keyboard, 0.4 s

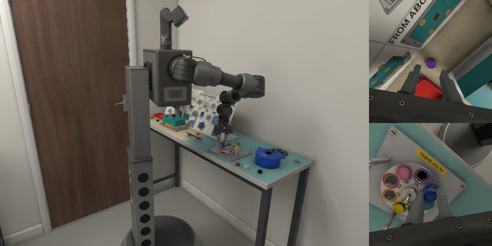R 243 577 1406, 0 100 0, -100 0 5, 24. L -58 578 2053, 0 100 0, -39 0 -92, 39. Base. Camera 639, 0 30 95, 100 -1 0

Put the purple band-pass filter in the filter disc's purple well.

R> w1 x10
